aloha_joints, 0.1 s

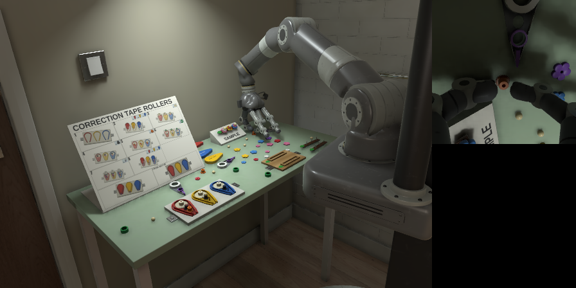R joints 32 64 7 55 -32 82 146, 657 -345 15, -14 4 -99, -96 26 14, 14, tips 0 -20 158, 30 125 157, 0 17 160, -30 122 159. Torso joints 673. Base. Camera -177 801 569, 63 -67 -39, -75 -66 -7
[0.567, 1.115, 0.119, 0.964, -0.557, 1.431, 2.548, 0.09, 0.000, -0.020, 0.158, 0.030, 0.125, 0.157, 0.000, 0.017, 0.160, -0.030, 0.122, 0.159, 0.673, 0.000, 0.000, 0.000]

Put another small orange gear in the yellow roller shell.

[0.566, 1.119, 0.118, 0.963, -0.556, 1.427, 2.549, 0.09, 0.000, -0.019, 0.158, 0.030, 0.125, 0.157, 0.000, 0.018, 0.160, -0.030, 0.125, 0.156, 0.673, 0.000, 0.000, 0.000]
